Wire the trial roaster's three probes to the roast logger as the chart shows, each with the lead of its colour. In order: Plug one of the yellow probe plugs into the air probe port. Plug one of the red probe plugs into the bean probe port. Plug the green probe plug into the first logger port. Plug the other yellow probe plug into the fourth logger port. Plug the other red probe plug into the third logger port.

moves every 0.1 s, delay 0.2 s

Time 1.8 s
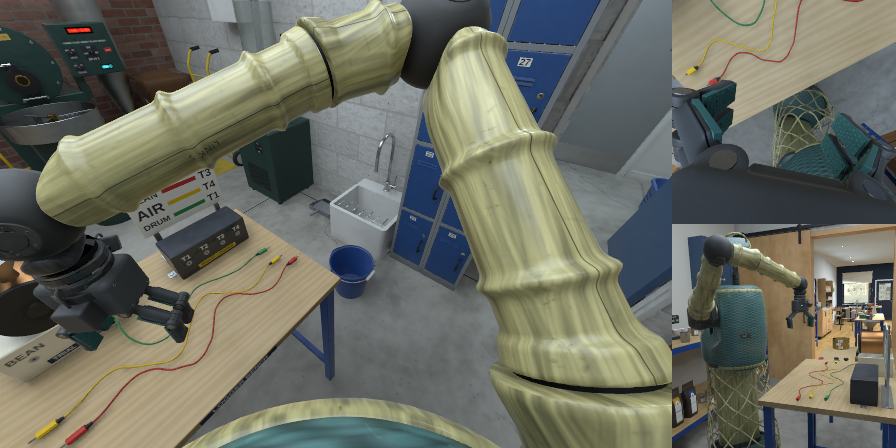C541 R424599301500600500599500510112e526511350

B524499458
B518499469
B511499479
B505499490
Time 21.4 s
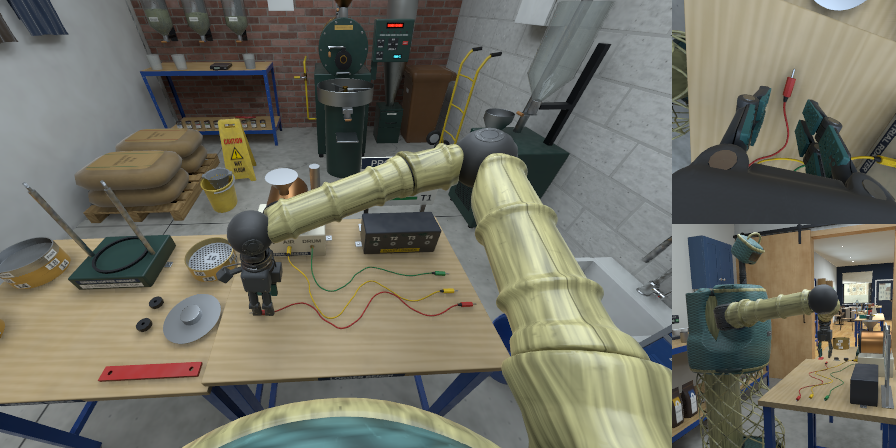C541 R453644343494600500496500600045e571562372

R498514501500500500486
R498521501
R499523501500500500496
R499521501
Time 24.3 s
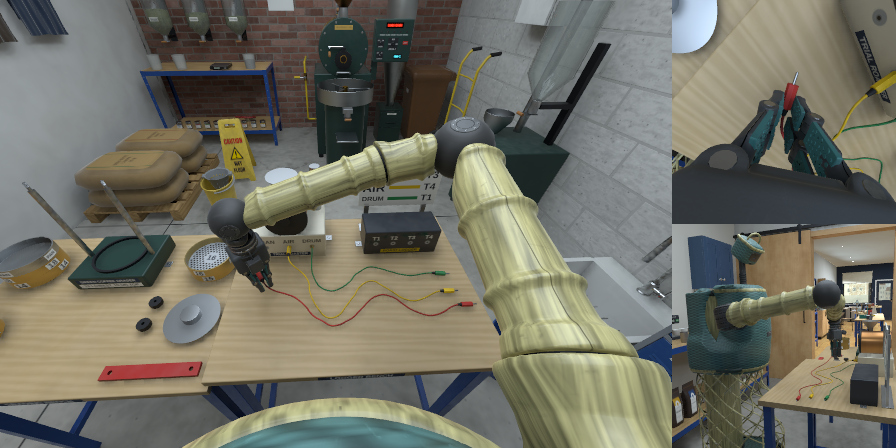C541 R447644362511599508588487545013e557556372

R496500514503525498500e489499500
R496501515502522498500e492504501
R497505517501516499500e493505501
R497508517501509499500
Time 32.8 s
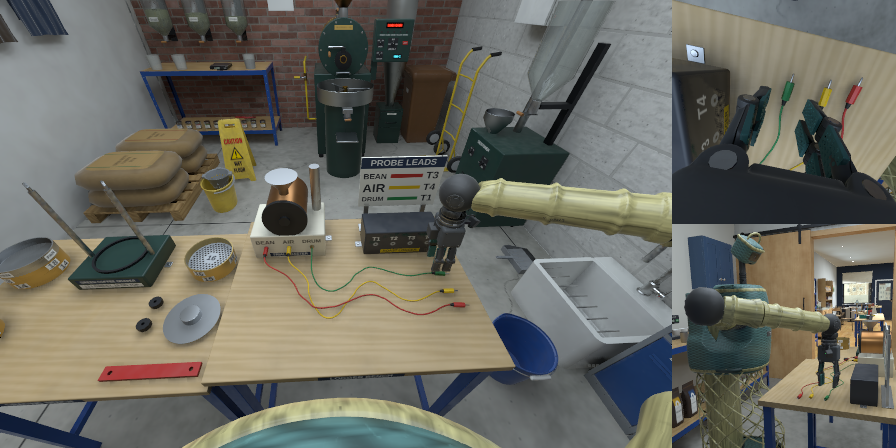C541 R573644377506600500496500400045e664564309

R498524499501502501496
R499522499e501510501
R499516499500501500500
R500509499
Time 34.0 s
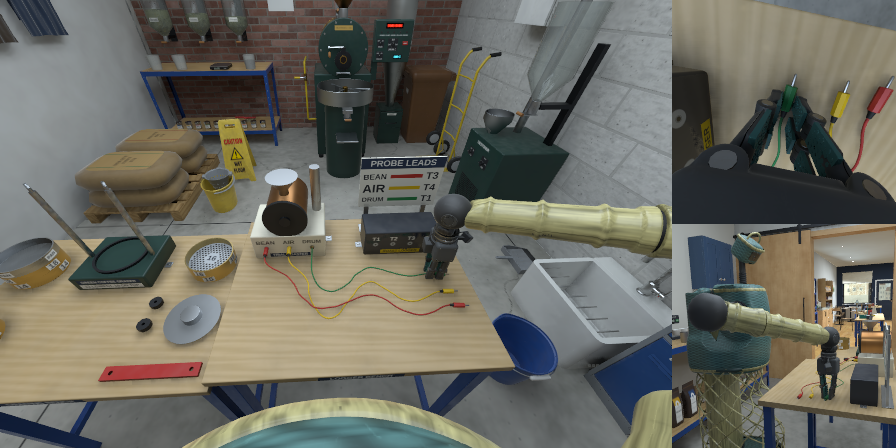C541 R572657377506600500492500400014e664569311

hold
hold
R499492500500496500500
R497483500500492500500
R492478499500485500500
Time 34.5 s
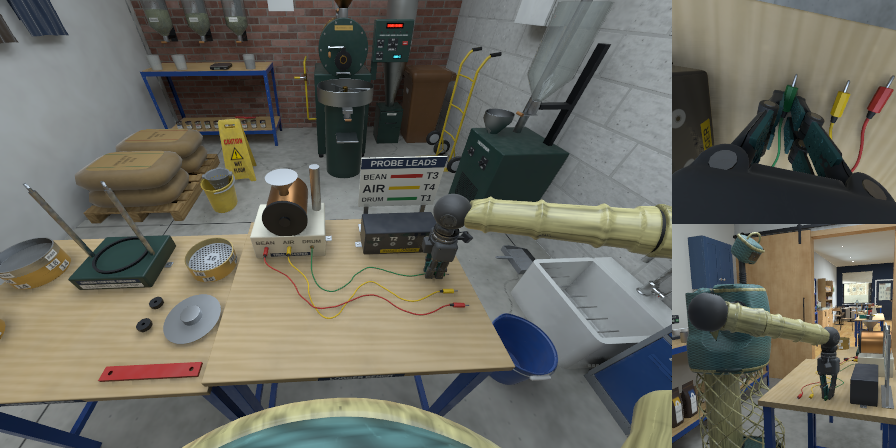C541 R572656377506600500495500400013e664568310

R486479498500479499500
R481486498500476499500
R478492498500474500500
R476495497499473501500e490497514
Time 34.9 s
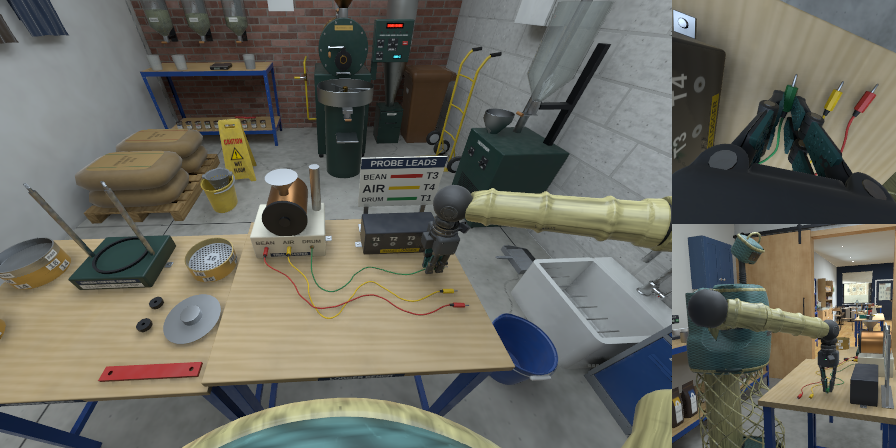C541 R567648376506600502523500403013e662564313

R475495497500473501500e491498513
R475496497500473500500
R475496497500473500500
R475496497500473500500
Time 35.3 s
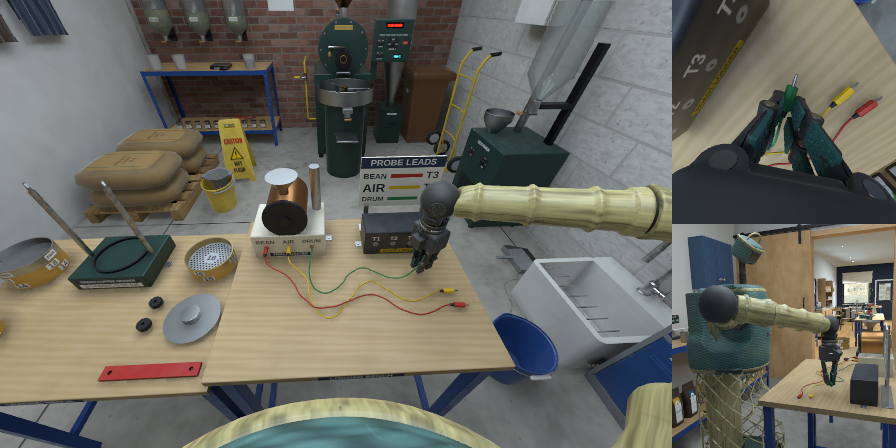C541 R556646375505600504560500420013e657562319

R476496497500474501500
R475496497500474501500
R476496498500474500500e488499515
R476496498500473500500e487499515
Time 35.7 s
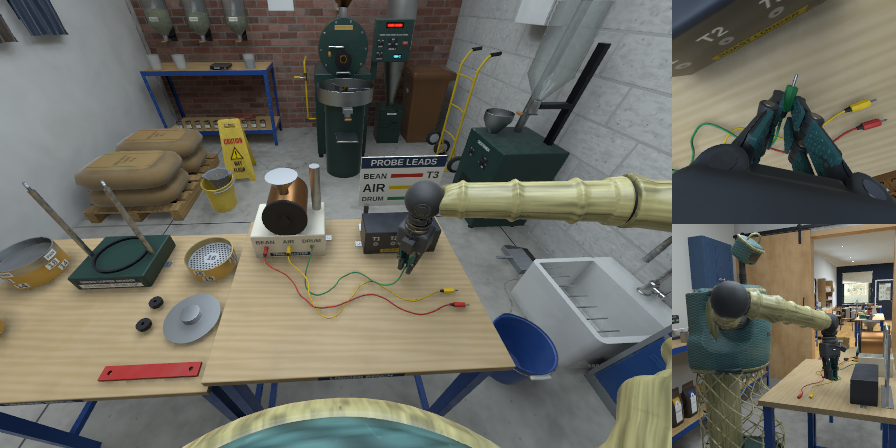C541 R546644374503600505587500451013e652559326

R478498498500473500500
R481499500500475501500
R484501502500477501500
R486505506500483500500
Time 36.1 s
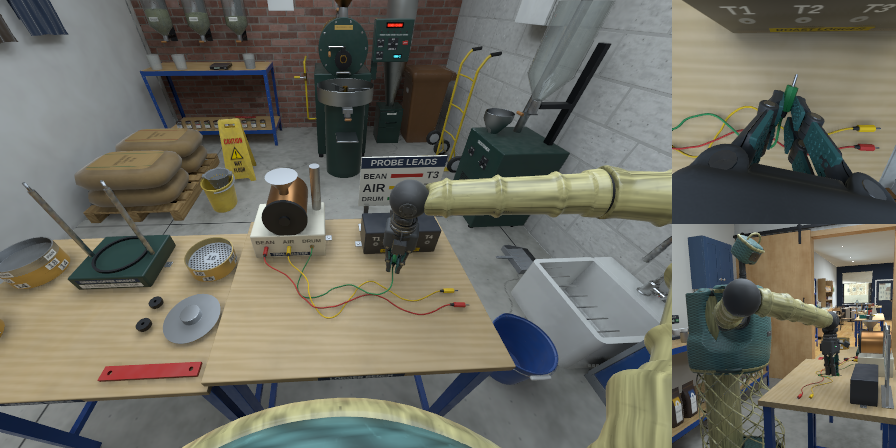C541 R537643373501600506599500485013e646558332

R489509510500491500500
R493507507
R498502502500499500500
hold
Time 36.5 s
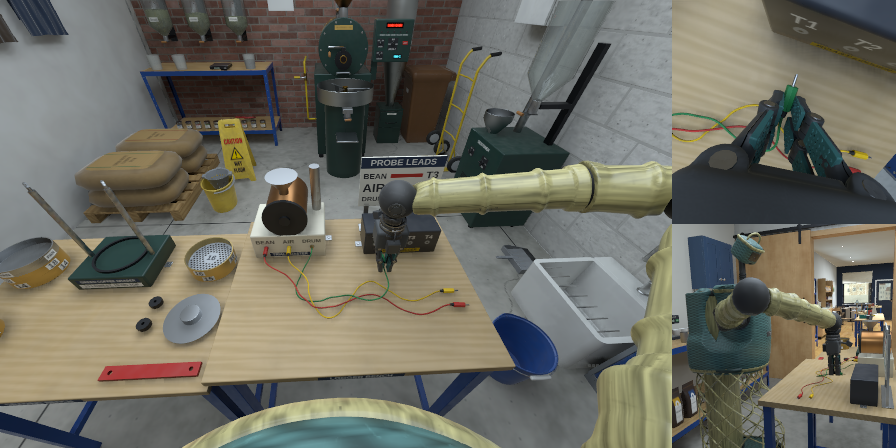C541 R532646376500600505600500506013e642558336

hold
R497500507
R495500514
R495500515
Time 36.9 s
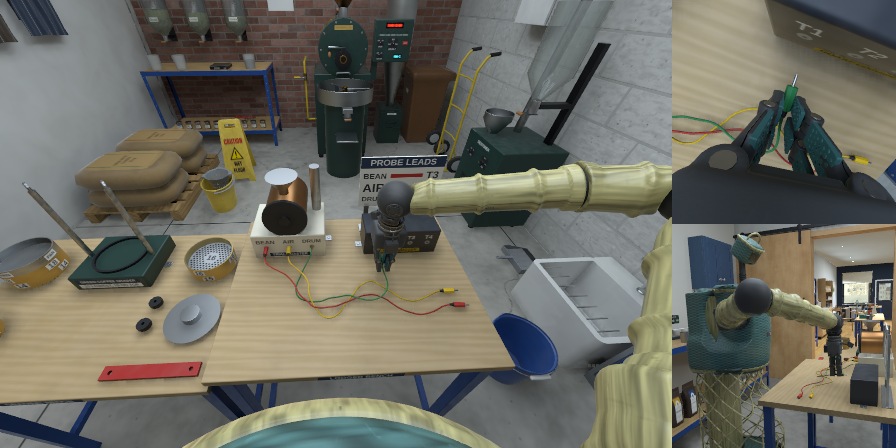C541 R532646377500600505600500507013e641558337

R497499514
R499499511e498503503
R500499509
R500500508
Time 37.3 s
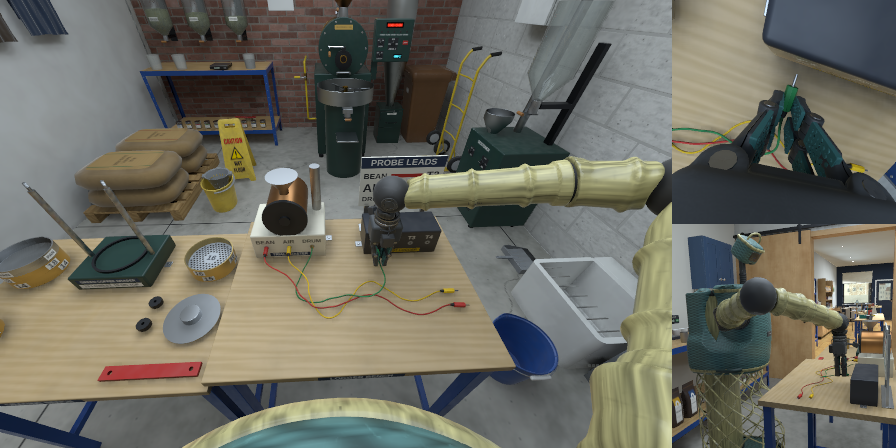C541 R530646384500600505600500506013e639558339

R499500507
hold
hold
hold
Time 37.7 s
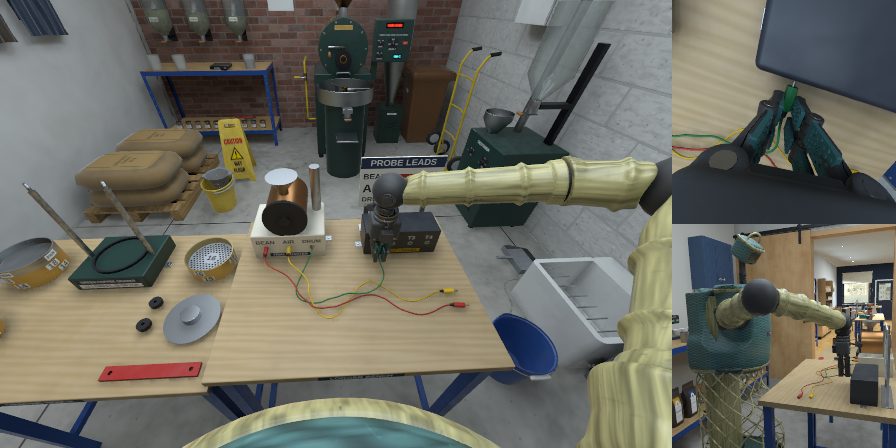C541 R530646386500600505600500506013e638559340

R499499505501500500500
R499499509502500500500
R499499511
R499499511503500501500
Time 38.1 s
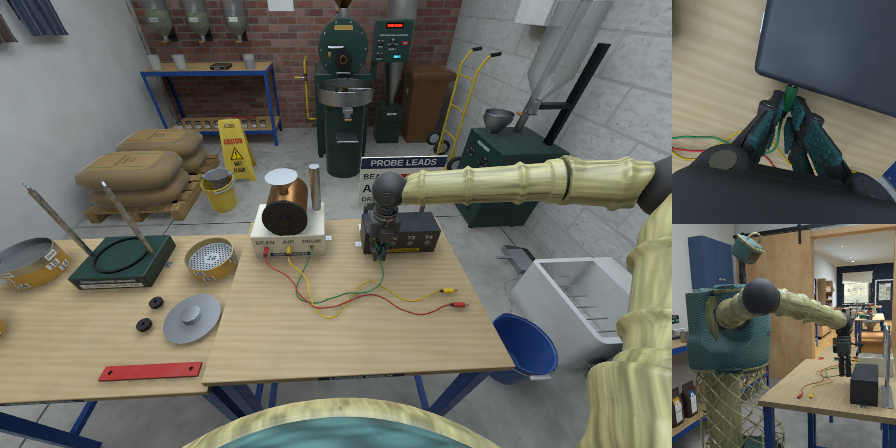C541 R530646387500600505600500506013e637558341

R499499510
hold
R499499505502500500500
R499499502501500500500
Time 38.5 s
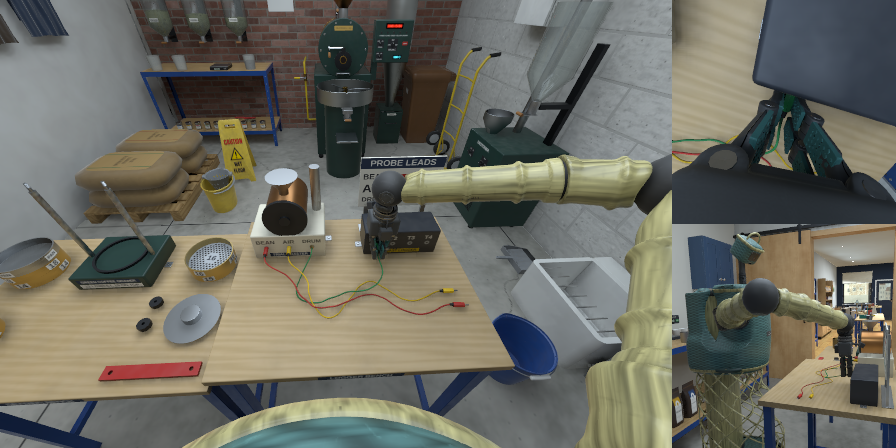C541 R530646389499600505600500506013e637559341

hold
hold
R499499500
R499499499500500500500
hold
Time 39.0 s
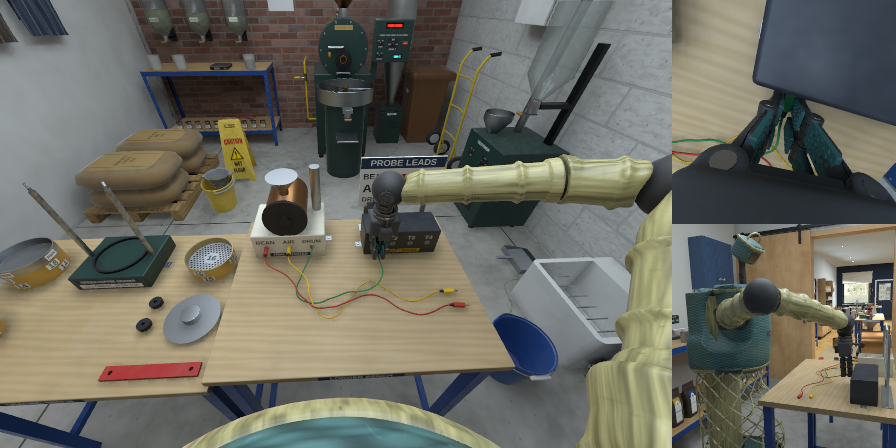C541 R530646389500600505600500506013e637558341

hold
R499499498500500500519
hold
hold
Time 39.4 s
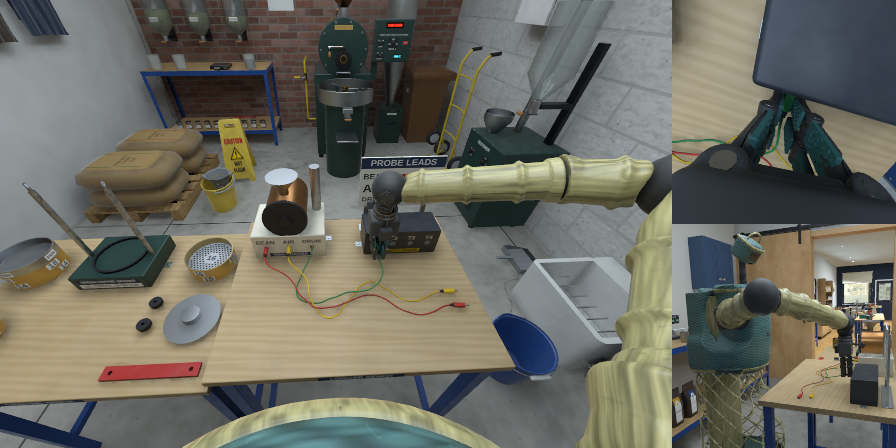C541 R530646388500600505600500506013e637558340

hold
R500500500
hold
hold
hold
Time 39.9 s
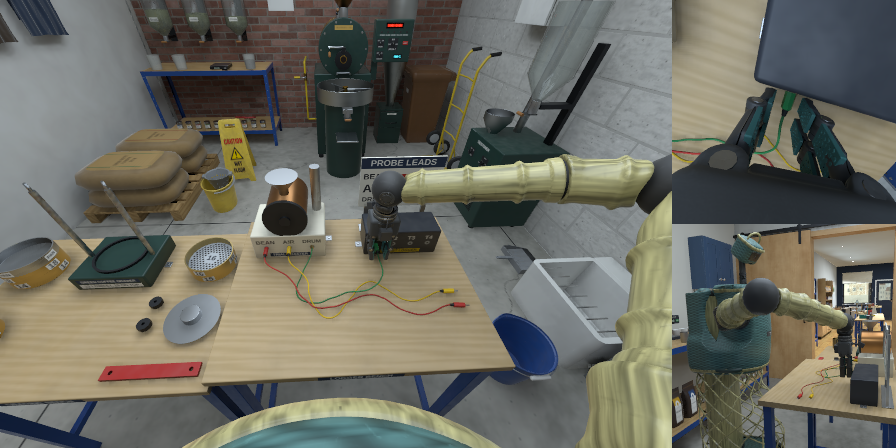C541 R530646388500600505600500506032e637558340

R501491495
R503483489500501500503
R509481485500509500500
R516486484500518500506e517499483
R523493484500525500500
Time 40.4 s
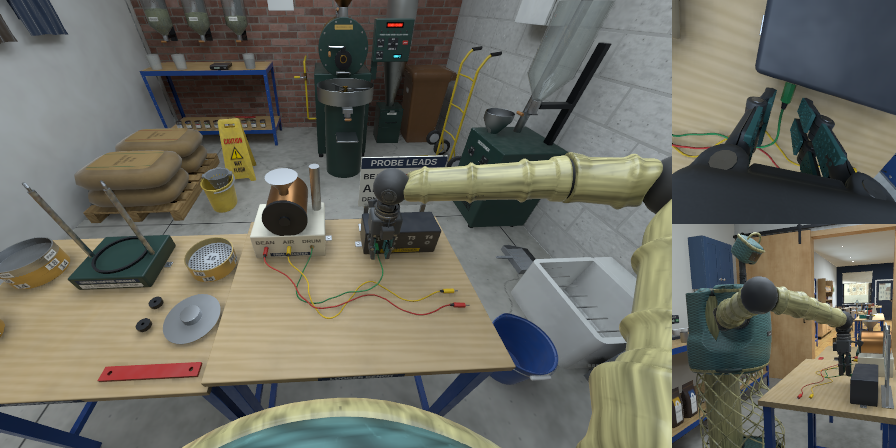C541 R531642385500600505600500504035e640556337

R526497484500528499504
R528499484499528499500
R529500483499529500503
R531502482500529500500
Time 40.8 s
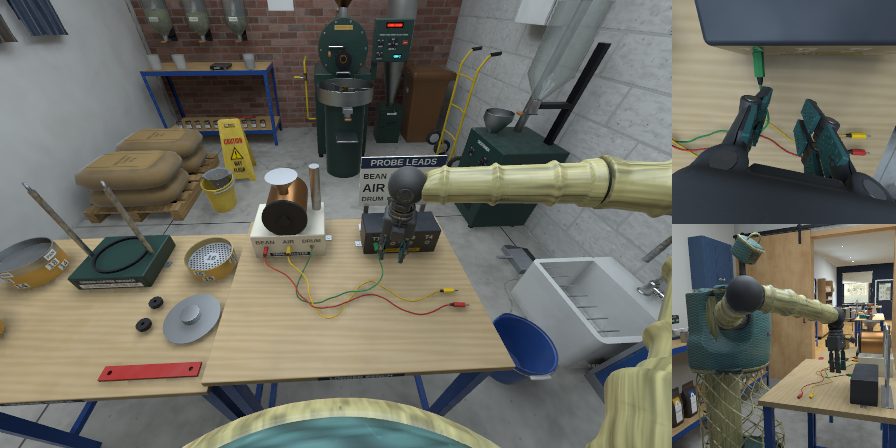C541 R541639378502600505594500466042e649556327

R532505481500529499500
R529505484500529499500e520512474
R524504487500529499500
R522505487499529500500
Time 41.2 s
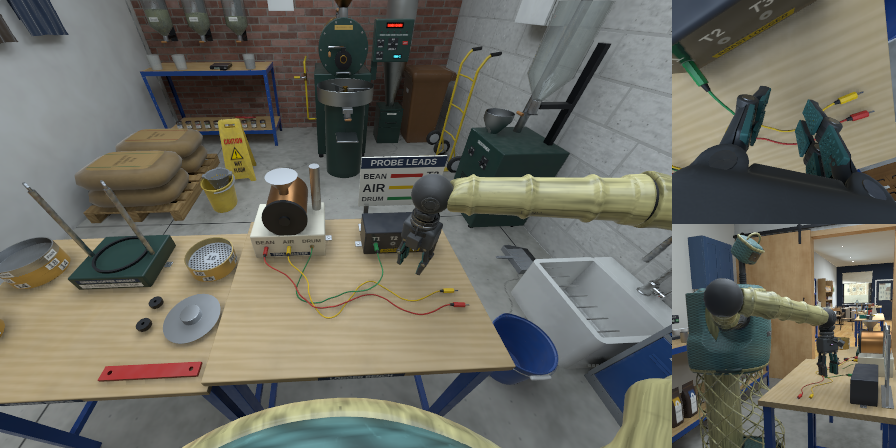C541 R557640370504600504566500425046e660560315

R522505486499528500500
R523506486500528499500
R523506487500527499500
R519505489500522499500
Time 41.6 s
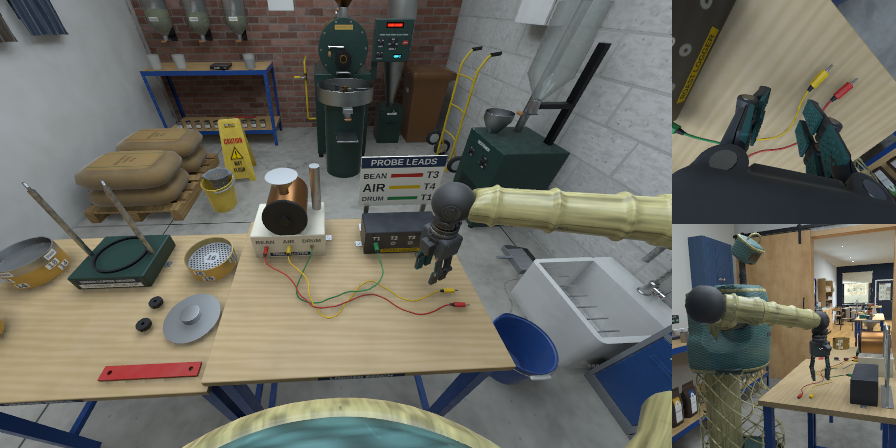C541 R567642364505600502528500404046e667564305

R513503492500515499500
R506502496500508500500
hold
hold
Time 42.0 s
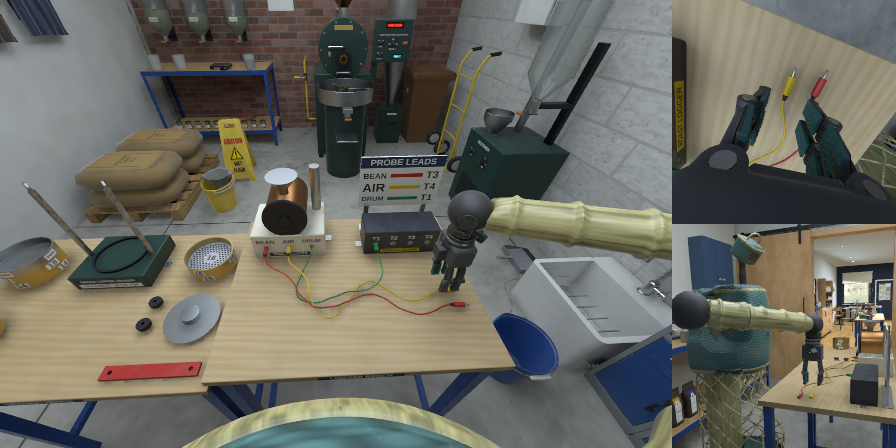C541 R573644360506600500505500400046e670567298

R500499500
R500500500500500500494
R500506500
R500514500500500499485
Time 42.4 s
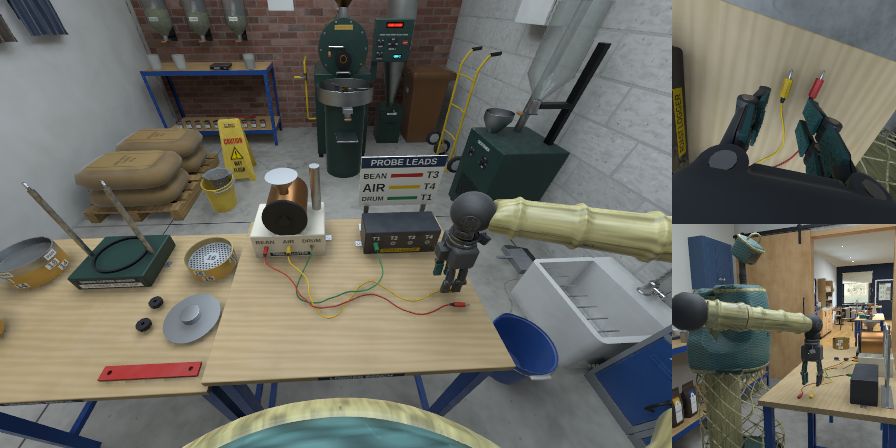C541 R573645360506600500504500400041e671567298

R500520501
R500523501500500500496
R500520500e499508503
R500516500e500507502
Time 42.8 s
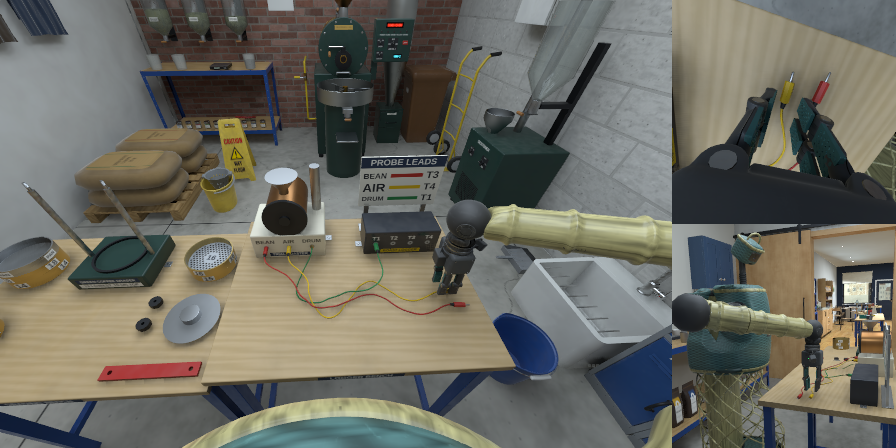C541 R574654361506600500504500400027e670568299

R500509500
R499503500
hold
hold
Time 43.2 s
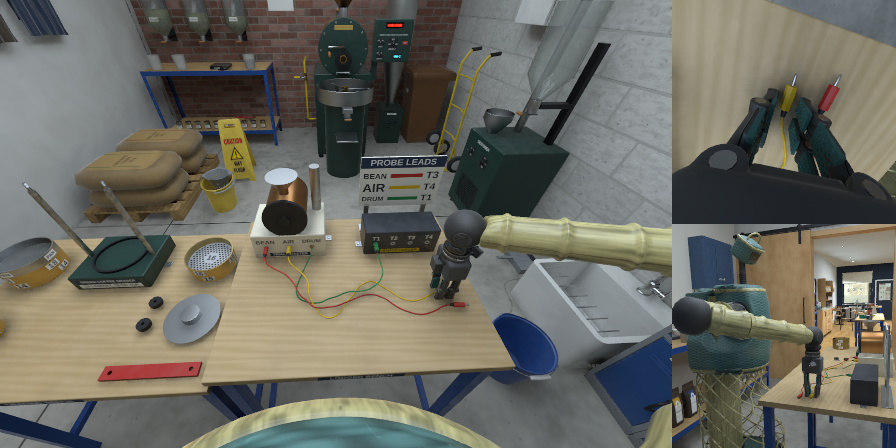C541 R574657361506600500504500400026e670570300

R499502500500501500490
R499502500500501499490
R499502500500500499490
R500502500500500500484
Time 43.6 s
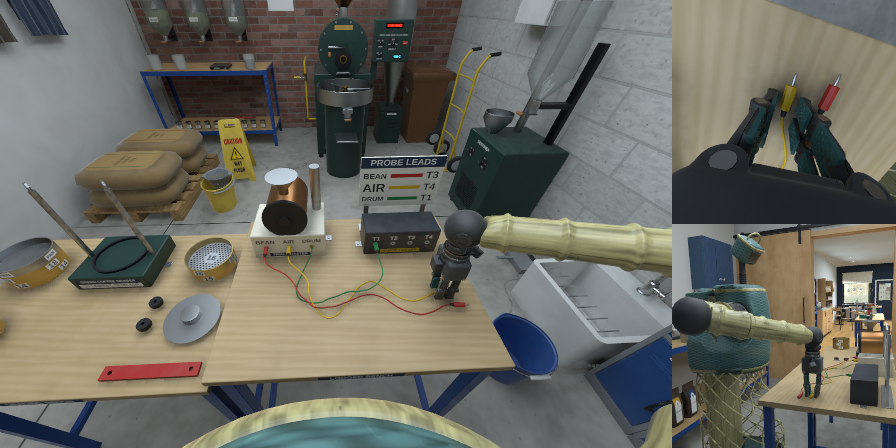C541 R574657361506600500503500400016e670570300

R500502500500500500500
hold
hold
hold
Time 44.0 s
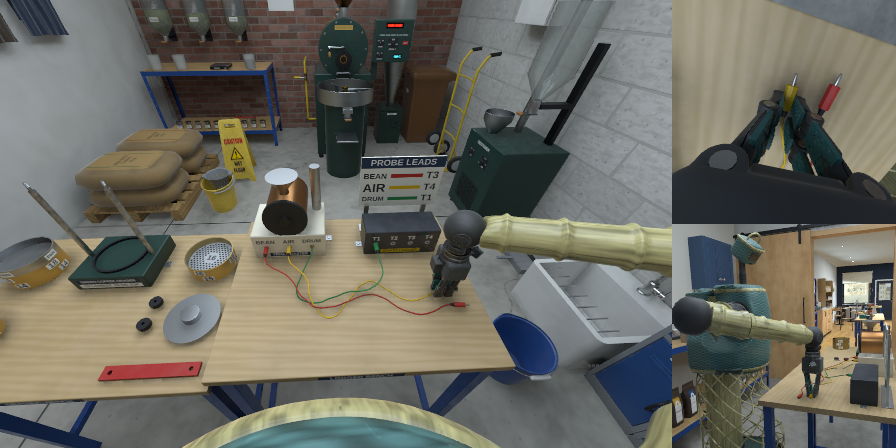C541 R574657361506600500503500400013e670570300

R500494500500495500500
R500486501500489500500
R499480504500482500500
R499479507500476500500
R499484508500474500500
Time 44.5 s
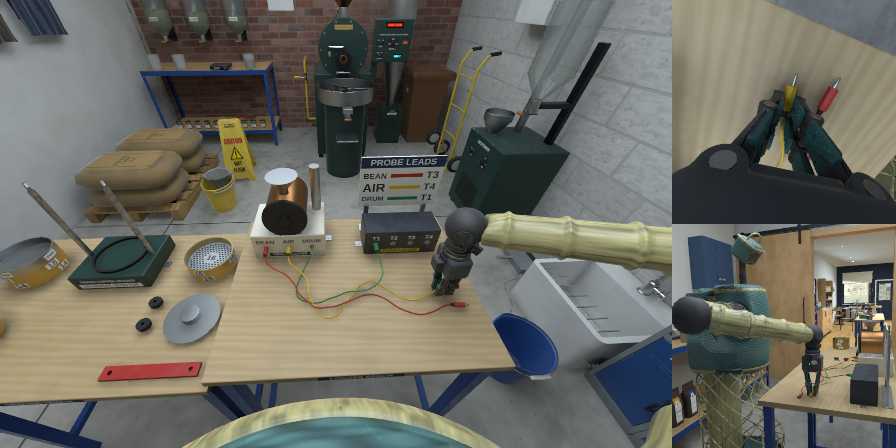C541 R574652361506600501519500402013e670569299

R500491507500474500500
R500493507500473500500
R500494507500472500500
R500495508500473500500e499501501
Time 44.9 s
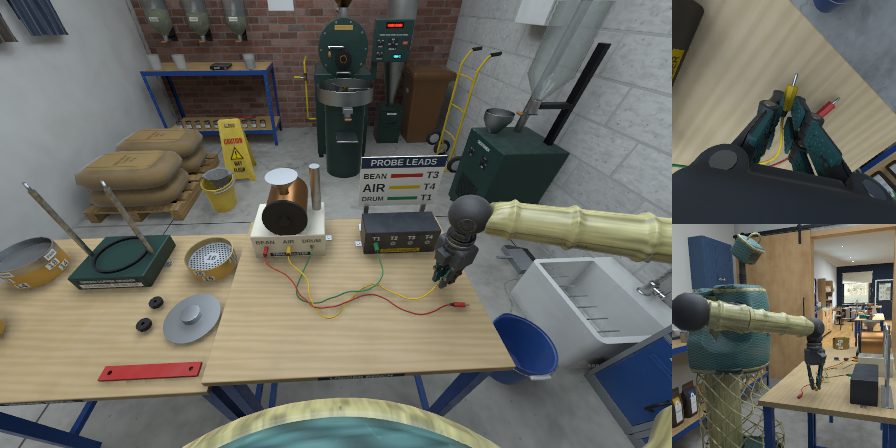C541 R574647364505600503552500415013e670567299

R500495509500473500500e498501502
R500496510500473500500e499500502
R500496510500473500500
R499497509501473500500
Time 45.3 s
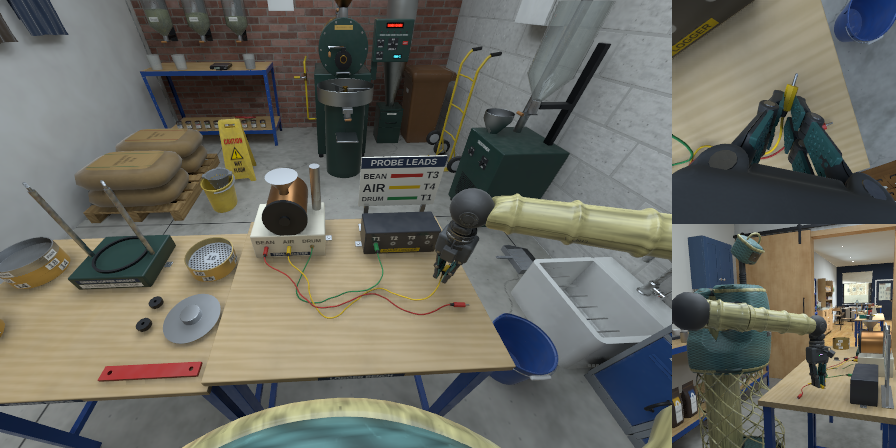C541 R574645369503600505585500447013e670567299

R499498508501473500500
R500498509500473500500
R500500510500476500500
R499504513500481500500
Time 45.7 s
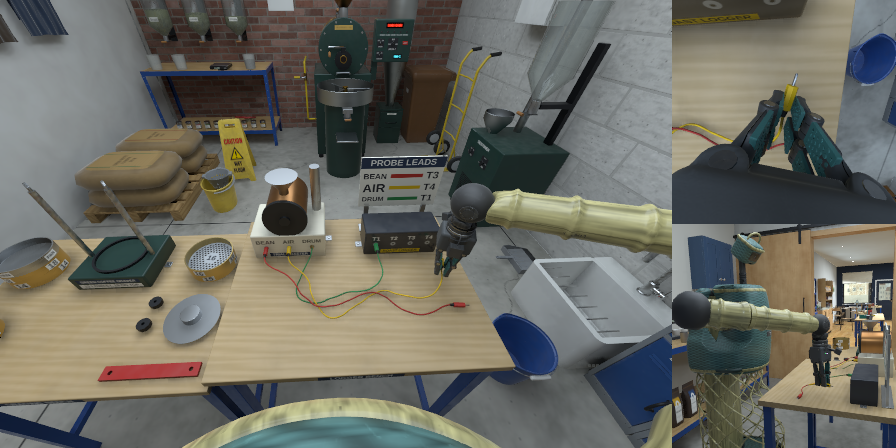C541 R574644373501600506599500486013e669566300

R499507515500487500500
R499505510500494500500
R499501504
hold
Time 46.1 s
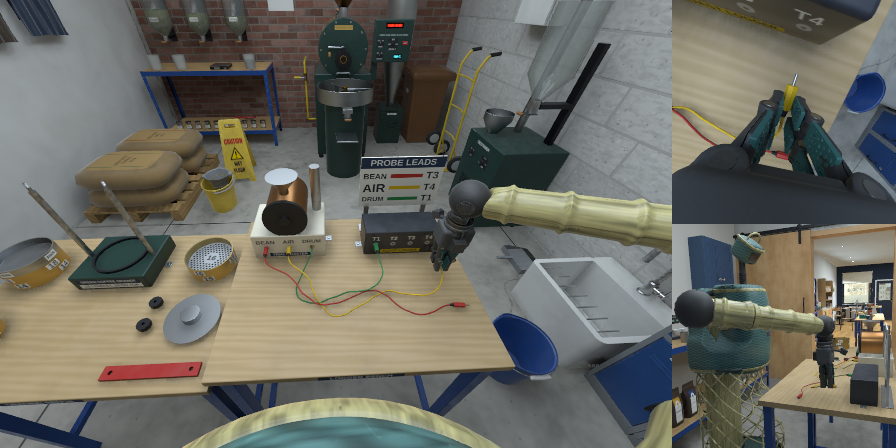C541 R574646378500600505600500506013e668566303

hold
R497500507
R495500513
R495500515
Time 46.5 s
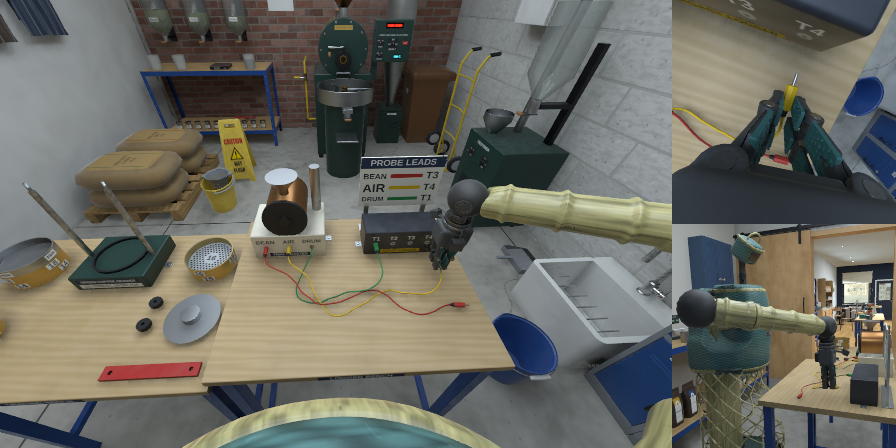C541 R574646379500600506600500506013e667565305

R497499514501499499500e494499510
R499499512e496501507
R499500510
R499500507
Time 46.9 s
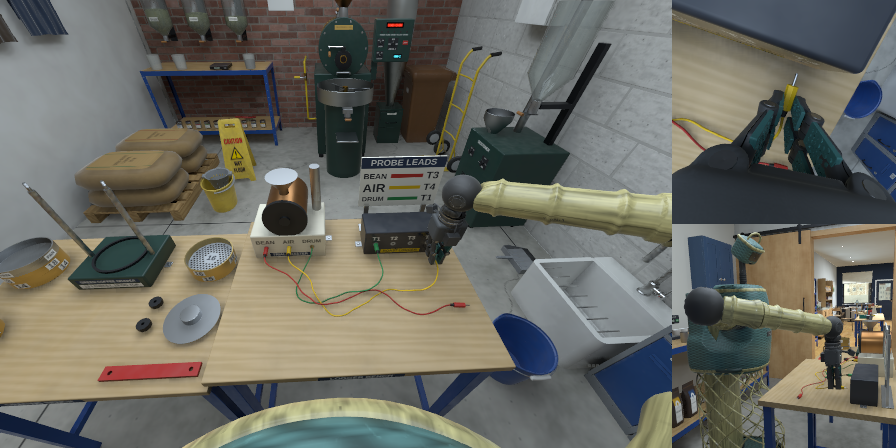C541 R572646386500600506600499507013e664564309

R499500506
hold
hold
hold
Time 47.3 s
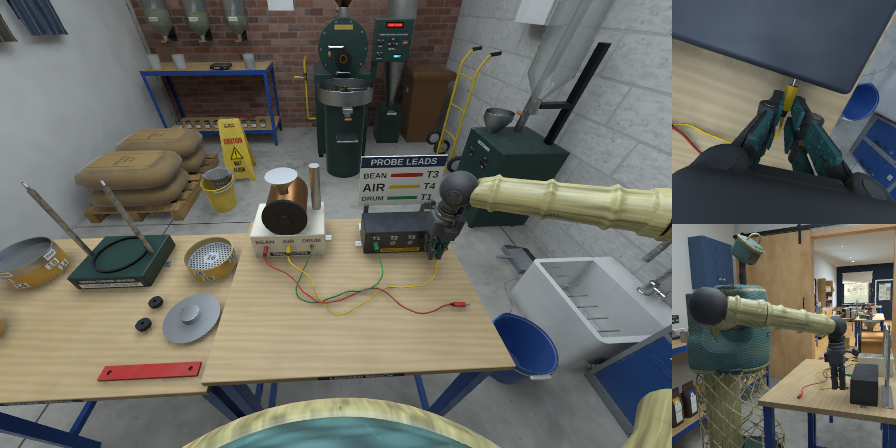C541 R572646388500600506600499507013e663563311

R499499505
R499499509501500501500
R499500511502500501500
R499500512
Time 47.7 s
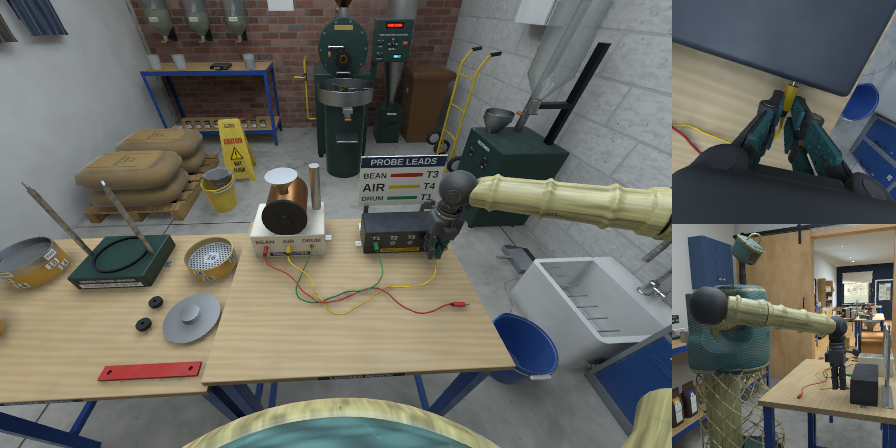C541 R572646389500600506600499507013e662563312

R499499511
R499499508
R500499505
R500499501502500500500
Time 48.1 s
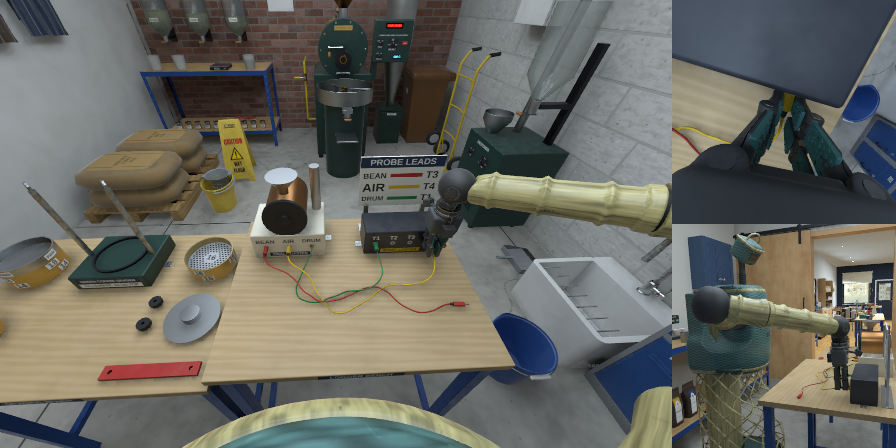C541 R572646391500600505600500507013e662563313

hold
R499499501
hold
hold
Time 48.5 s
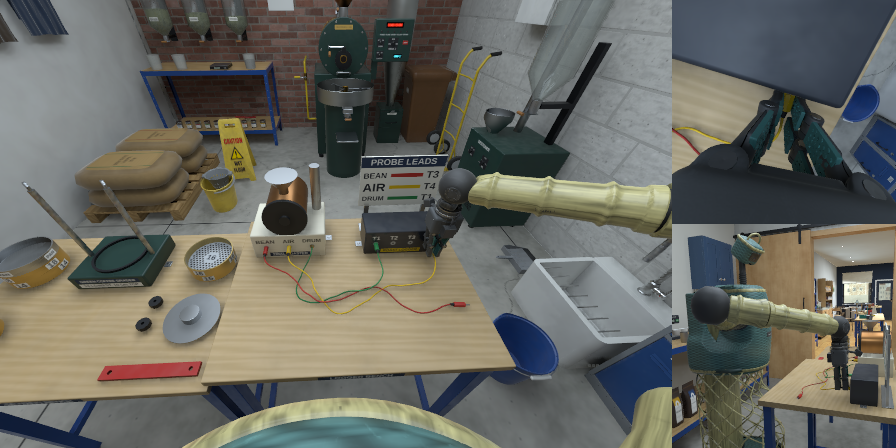C541 R572646391500600506600500506013e662563312

R499499500500500500500
R499499499
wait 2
R499499498500499500519
hold
